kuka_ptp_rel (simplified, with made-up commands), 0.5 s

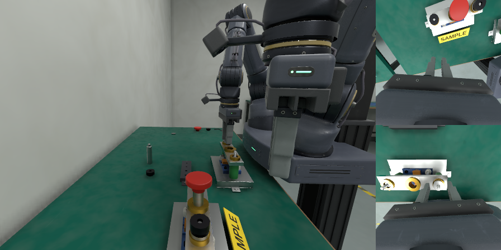R joints -44 41 7 118 -28 40 69, 278 48 108, 0 0 -100, 9 -100 0, 44. L joints 50 4 10 103 -18 61 -54, 302 487 217, 0 0 -100, -35 -94 0, 15. Torso joints 508. Base. Camera 413 696 314, 2 -97 -23, -100 -2 1

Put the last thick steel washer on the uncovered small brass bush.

R: PTP_REL {A1 0.34, A2 -2.85, A3 1.18, A4 -0.58, A5 1.56, A6 3.39, A7 -1.34}
